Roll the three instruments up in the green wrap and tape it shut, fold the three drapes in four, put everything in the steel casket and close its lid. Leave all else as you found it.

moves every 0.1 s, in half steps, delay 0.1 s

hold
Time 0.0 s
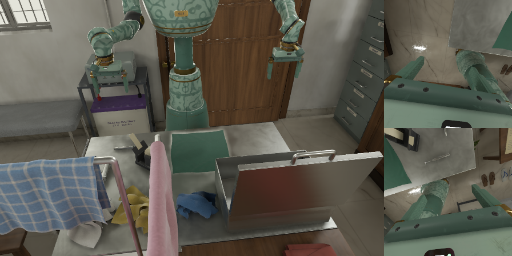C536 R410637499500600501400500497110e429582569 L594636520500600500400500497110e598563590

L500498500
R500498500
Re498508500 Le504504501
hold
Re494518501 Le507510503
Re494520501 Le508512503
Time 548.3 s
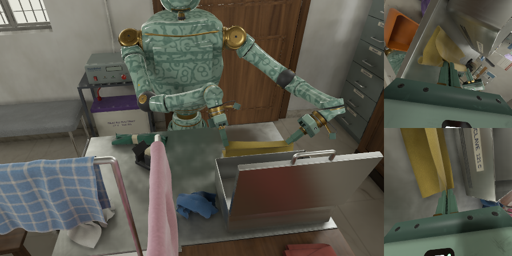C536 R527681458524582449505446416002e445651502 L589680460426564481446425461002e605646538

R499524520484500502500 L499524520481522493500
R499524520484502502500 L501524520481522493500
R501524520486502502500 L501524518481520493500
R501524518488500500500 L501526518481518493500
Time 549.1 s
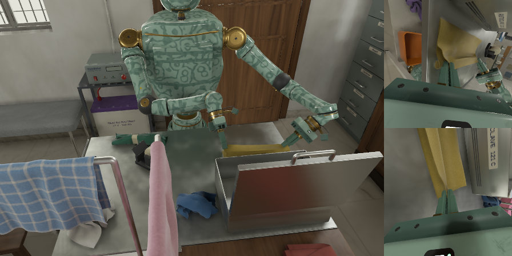C536 R527691466522571434506431428002e443658508 L589691467427566484433426500002e602653543

hold
hold
R500500500498500500510 L500500500498498500506
R500500500498500500509 L500500500498498502509
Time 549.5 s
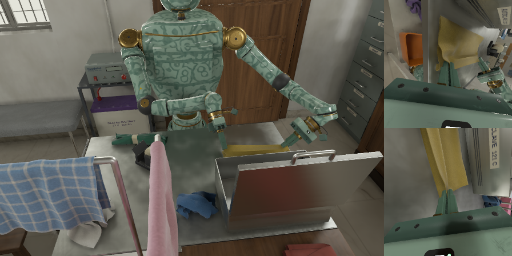C536 R527692467523570432506430429002e443658508 L589692468427567485432427503002e602653543

L498502502
R500500502500502500500 L500502502
R498498512 L508498503
R495494521500500500503 L519492503500500500503
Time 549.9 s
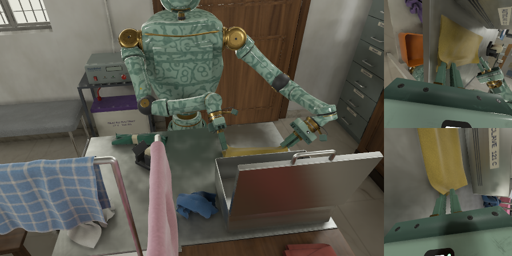C536 R527693466523569432505429430011e443659508 L590692468427566483433426503011e602654544

R493494523 L525490506
R493492523502500500505 L523488507500502498505
R489476520510500501500 L517470504502502488500e512484502
R482458515518498499506 L508450503507502477506e521474507
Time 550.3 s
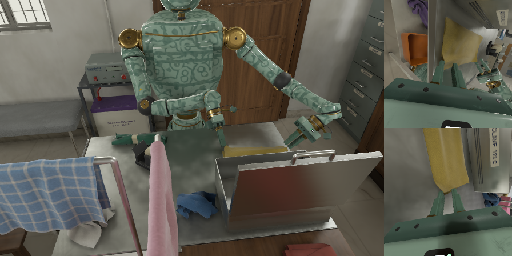C536 R526692471523570432505429430020e442661510 L594691469427566484433426503019e604651543

R477448511522496499500 L505440503508502471500e527464508
R479450509522496499500 L502442502506502473500
R487468506 L502464502504502483500
R496490503504500499500
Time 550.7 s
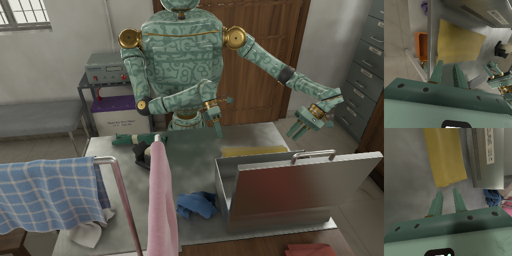C536 R522683474525578442506439421025e440661510 L596681470439579488421439501025e609644545

hold
hold
R483480496506502499500 L471490492502500488504
R468464490512502498500 L443482482506500473508
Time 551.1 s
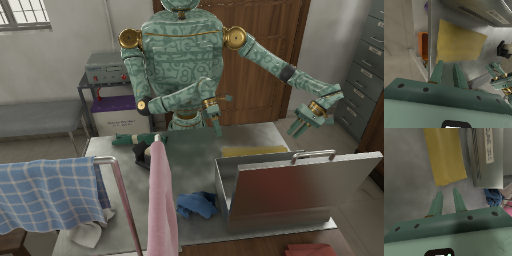C536 R521680474525580445507442419025e440661510 L596678470443581489418443501025e610643545

R462458487514502498500 L432478479507500467500
R462458485514502500503e492492489 L432478479506500469503e490492461
R464458487514502500500 L435480481506500469500e485492452
R466458487514502498500 L434480479506500469504e482486444
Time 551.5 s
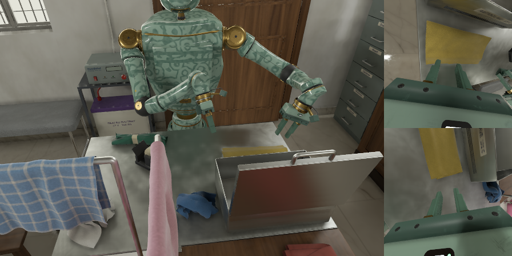C536 R514672471525585453505450413028e438661509 L583674465463592493407462499036e609641539

R464458487514502498500 L434478479506500469500e479482436
R464458489514502500500e486476472 L432476479506500469504e472478431
R466458489514500500500e465454451 L432476479506498469500e465472426
R466460489514502498500e449440443 L439476481506498471500
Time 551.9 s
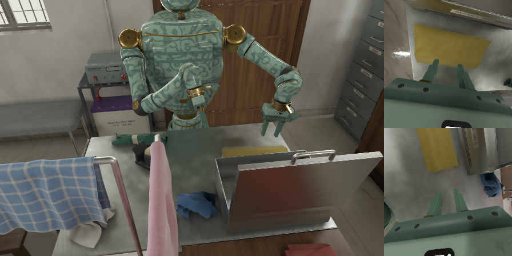C536 R506663469526589462503460408028e437657505 L568669461486599498401486498044e604637525

R477476493e464460463 L462486489504500483500
hold
L503500504500500500500
hold
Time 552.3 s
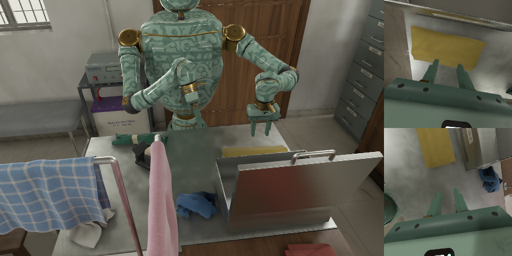C536 R501657467527591467502466406028e430649497 L559666458500600500400500497044e599632515

L498498500
hold
hold
L500530502
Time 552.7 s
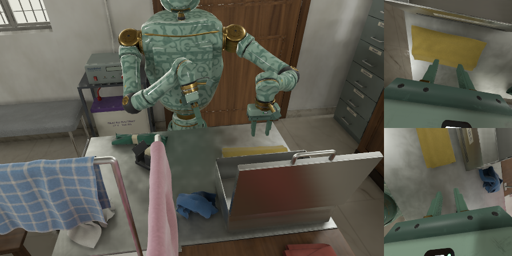C536 R502657467526591467502466406028e430649497 L560666458500600500400500497044e599632515

L500560502500500500497
L500570502
L500568502498498500500e483550523
L500568502e481552523
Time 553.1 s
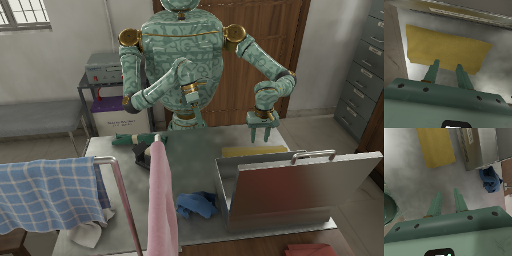C536 R502658467526591467502466406028e430649497 L560677458500600501400500497041e597639517

L500566502498498500500e483546521
L500552502e486534516
L500536500
L500528500
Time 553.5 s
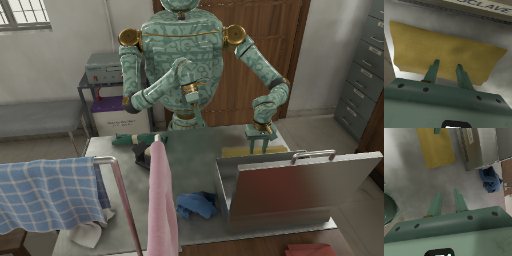C536 R502658467526591467502466406028e430649497 L560691458500600500400500496041e593649522

L500526502
L498516502
hold
hold
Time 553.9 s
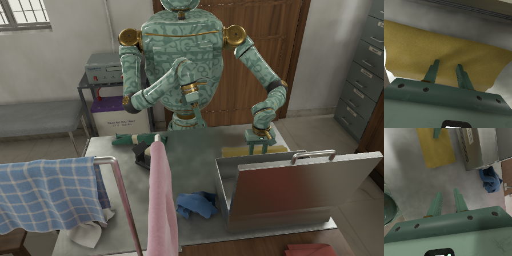C536 R502658467526591467502466406028e430649497 L560696459500600500400500496041e591651523

L500498500
hold
L500500500
L500502500
L500504502
L500504502
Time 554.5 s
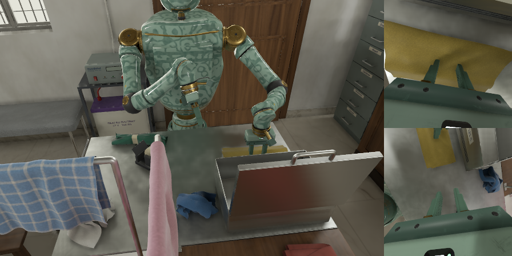C536 R502658467526591467502466406028e430649497 L560696458500600500400500496041e591651523

L500504500
L500506500500500500497
L500506502500500500509
L500504502500500500495
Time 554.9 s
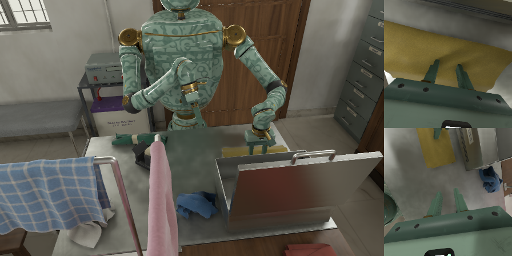C536 R502657467526591467502465406028e430649498 L560697458500600500400500496038e591652523

hold
L500504502500500500496
hold
L500504502500500500495
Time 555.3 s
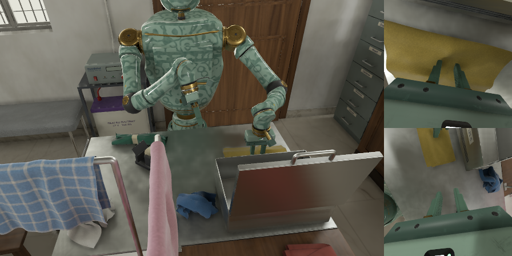C536 R502658467526591467502466406028e430649498 L560697458500600499400499496030e591652523

hold
L500504502502500500495
hold
L500504502500500500497
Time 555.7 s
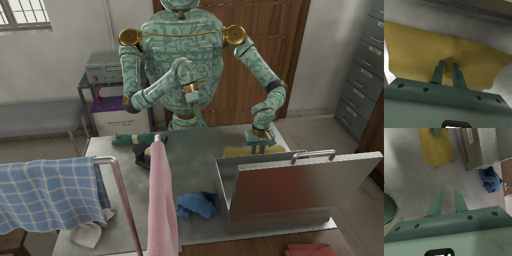C536 R502657467526591467502466406028e430649498 L560697458500600500400500495021e591652523

hold
L500504502500500500495
hold
L500506502500500500496
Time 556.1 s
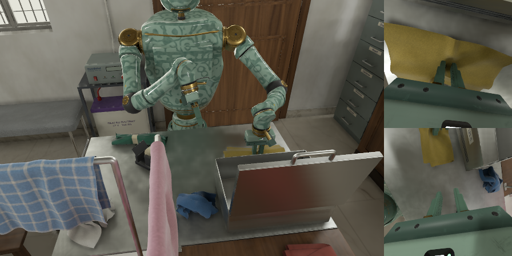C536 R502657467526591467502466406028e430649497 L560697458499600499400499495014e591652523

hold
L500504502500500500497
hold
L500504502502500500497
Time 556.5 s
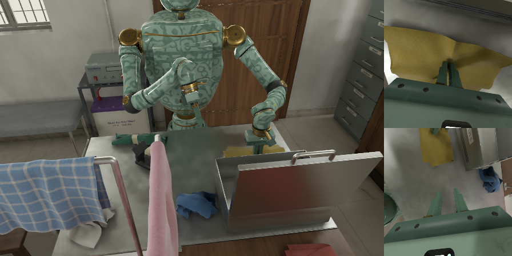C536 R502657467526591467502466406028e430649498 L560697458499600499400499495006e591652523

hold
hold
hold
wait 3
L498504502500500500506
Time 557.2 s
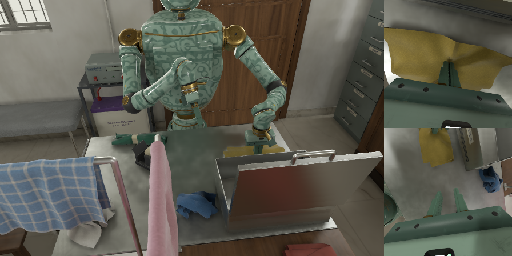C536 R502657467526591467502466406028e430649497 L560697458500600500400500495002e591652523

hold
hold
hold
L500504502500502500508
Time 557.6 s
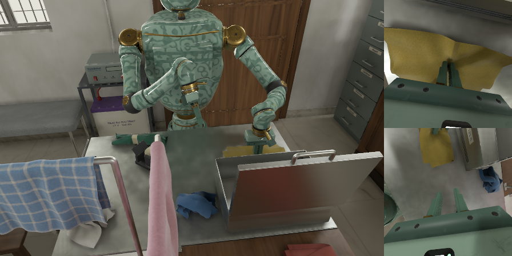C536 R502657467526591467502466406028e430649497 L560697458500600500400500495006e591652523

hold
hold
hold
L500504502500500500508
hold
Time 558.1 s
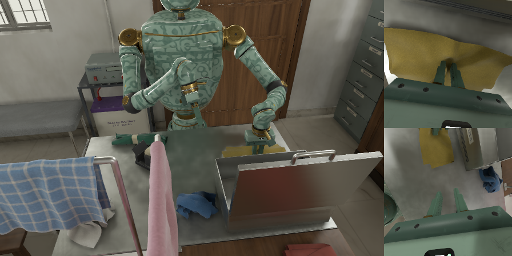C536 R502657467526591467502466406028e430649497 L560697458500600499400500496014e591652523

hold
hold
L500502502502498500509
hold
L500504500500500500500
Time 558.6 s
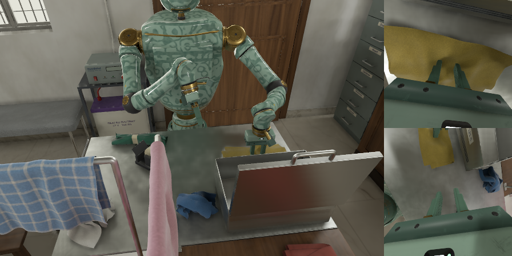C536 R502657467526591467502466406028e430649497 L560697459500600500400500496030e591652523

hold
L500504502500500500508
hold
hold
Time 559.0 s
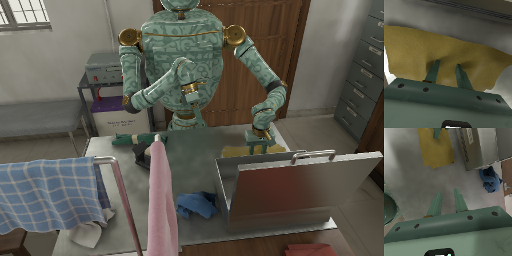C536 R502657467526591467502466406028e430649497 L560697458499600500400499496038e591652523

hold
L500504502500500500508
hold
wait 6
L500484502
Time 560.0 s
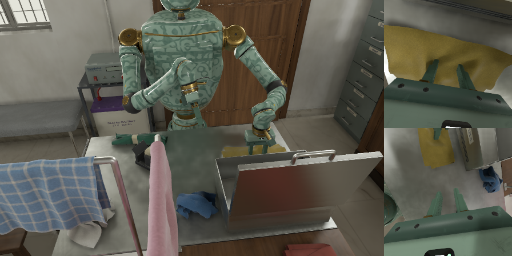C536 R502657467526591467502466406028e430649497 L560697458499600499400499496045e591652523

L500464502
L500454500
L498452500502500500500
L490440499
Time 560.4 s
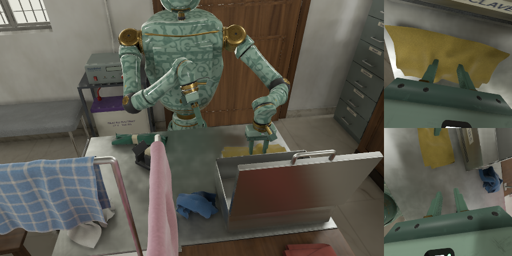C536 R502657467526591467502466406028e430649497 L560690458500600499400500496046e593648522

L484430500
L480426499
L480430499
L488456500e500476484
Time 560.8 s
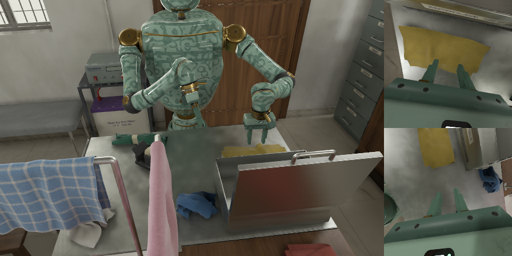C536 R502657467526591467502466406028e430649497 L557677458500600500400500496046e596639517

hold
hold
hold
R515514504506512499500 L516506512500512500497
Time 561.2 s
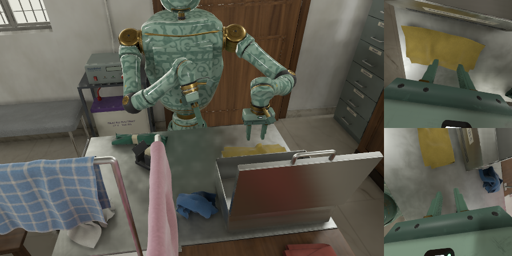C536 R502658467526591467502466406028e430649498 L555671458500600500400500496046e596636515

R531528508512526496500 L531514522500522500494
R540534510514530496500 L542518524500526500500
R540534508514530496500 L540518525500526500497
R537534507512530496500 L538516525500526500500
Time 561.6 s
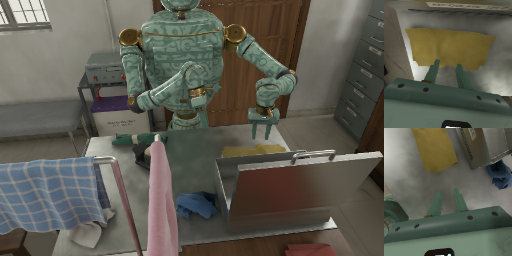C536 R508664468523593471484474405028e435650499 L562674462499600500401499512037e599638520

R536534509512530496500 L540516525500524500497
R538534511512530496500e539510521 L540518525500524500500e513516536
R538534509513530494497 L540518525500526498497e511518537
R538534509513530494500 L538516525500526498500e511514535
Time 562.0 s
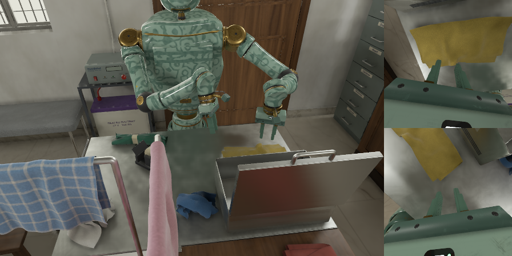C536 R517672470518595475462483409027e444651502 L571678467499600500405499530031e603641528

R538534509512530496500e531496508 L538516523500526500497
R538534509512530496500e529490504 L540518523500526500500
R537532507511530494500e527488504 L540518525502524498497
R540532508513530494500e529488508 L540516525502524498500
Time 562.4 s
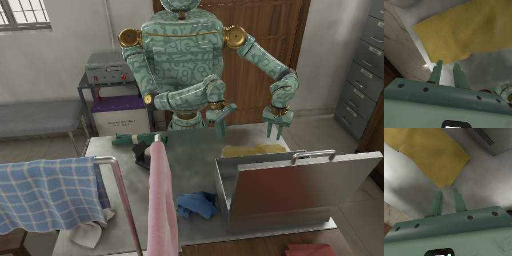C536 R524679471516597480444492418025e451651504 L578682472499600500412499547028e606644537

R536532509511528494500e527486504 L536514523500524500500
R521518505508518497500e514492500 L522510515500514500500
R506504501e504498499
Re498500500
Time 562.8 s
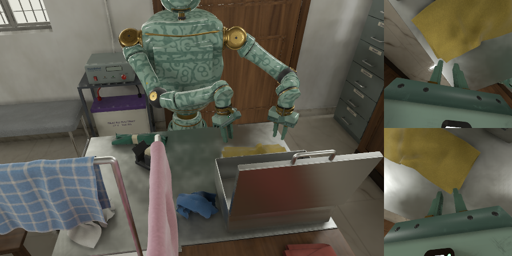C536 R531685473515598484429500430025e457648505 L586685476499600500420500560025e607646543

hold
R500500502 L500502502498500500500
R500512500498500498500 L498514500491502505500
R498524500495500497500 L498526498484504512500
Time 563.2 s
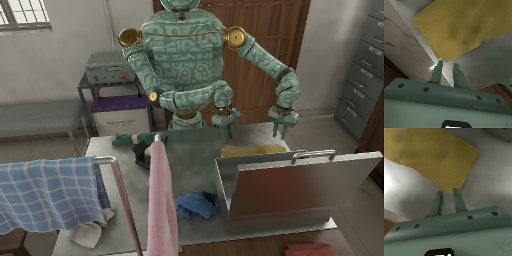C536 R531685473516598484429500430025e457648505 L586685476499600499420500560025e607646543

R498530502495500495500 L498532500482504515500
R500530502495500495500 L498530500480502515500
R500532500495500497500 L498530500480502515500
R498530500497500496500 L500528500482504513500e465544539
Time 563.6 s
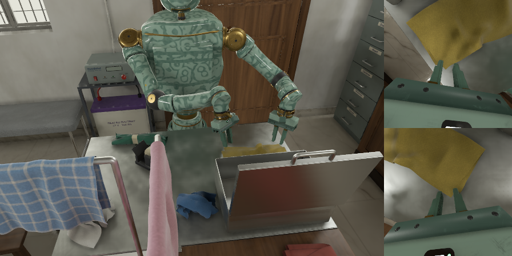C536 R531692473519596481429500430025e454651507 L586692476488598485421500562025e603654552

R498518502 L500518500489502506500
hold
R500498500 L500500500498500500500
hold
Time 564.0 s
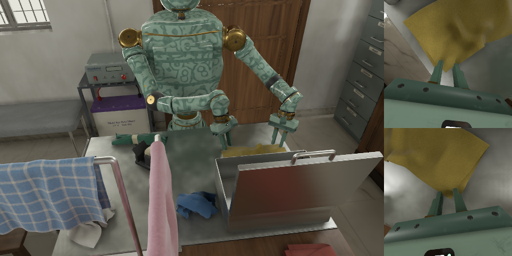C536 R531695473520596480429500430025e453653508 L586696476483596478422500563025e599660557

R500498500498500500500
hold
hold
hold
R500502500 L498500500
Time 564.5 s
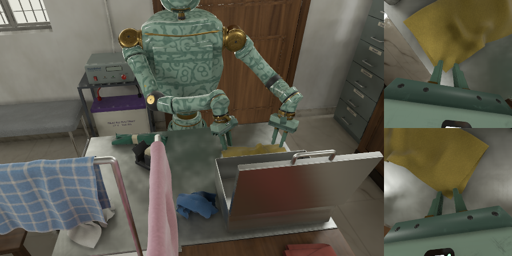C536 R531695473520596480429500430025e453653508 L586696476483596478422500563025e598661558

L498502500
R500502500
R500502500 L500502500
R500504500 L498504500
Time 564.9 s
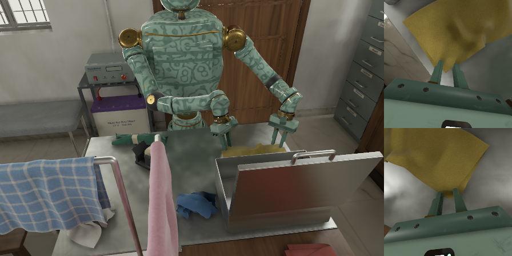C536 R531696473520596480429500430025e453653508 L586696476483596478422500563025e598661558

L498504500
R502502500
R502504500500500500495 L500504500500500500495
hold
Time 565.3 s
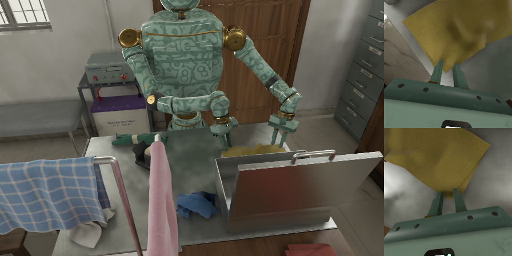C536 R531697473520596480429500430025e453653508 L586696476483596478422501563025e598661558

hold
R500504500502500500496 L498504500502500502497
hold
R500502500500500500500 L498504500500500500497
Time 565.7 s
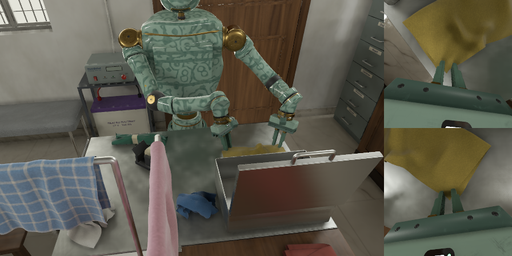C536 R531697473520596480429500430016e453653508 L585696476483596478422500563017e598661557

hold
R500504500 L500504502
R500504500500500500495 L500504502500500502496
hold
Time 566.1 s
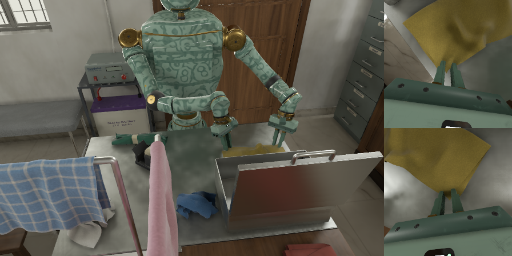C536 R531697473520596480429500430011e453653508 L585696476483596478422501563010e598661558

R500504500500500500497 L500504500502500500497
hold
R498504500502500500497 L498504500500500500497
hold
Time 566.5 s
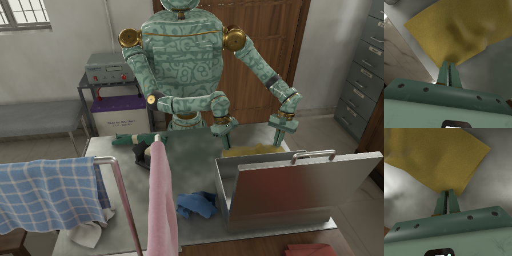C536 R531697473520596479429499429007e453653508 L585696476483596478422501563005e598661557

hold
hold
hold
hold
hold
hold
hold
hold
hold
hold
hold
hold
hold
hold
R500504500
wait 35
R498494500 L500494500
R498484498 L500486500
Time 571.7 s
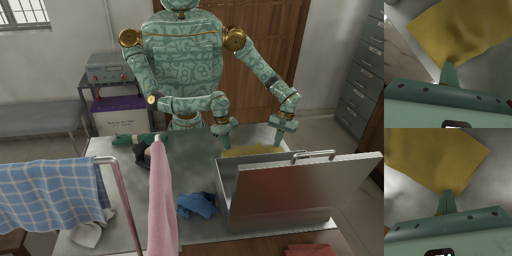C536 R531697473520596480429500429000e453653508 L585696476483596478422501563000e598661558

R499478496 L500478498
R500478498 L500476498
R500478500 L500478498
R500480500 L500480498
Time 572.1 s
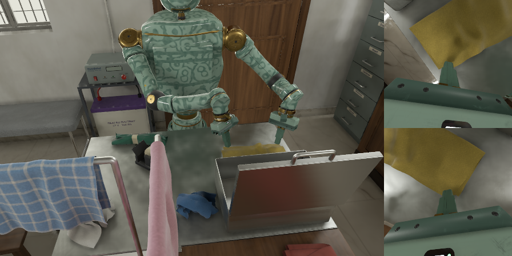C536 R531692472520596480429500429000e453652507 L585692475483596478422501563000e600659557

R500488500 L500488500
R500496500
hold
hold
R498502502505500507510 L500502502509500495510
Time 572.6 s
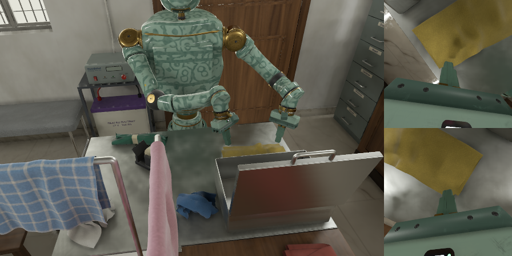C536 R531690472520596480429500430000e454651506 L586690475483596478422501563000e602657556

R497504505512498512520 L501506504516502488520
R497506505514498516500 L503506506520502485500
R495506505516498516510e527468492 L503506508520502485510
R495506505516496516500e524460484 L503506508520502485500
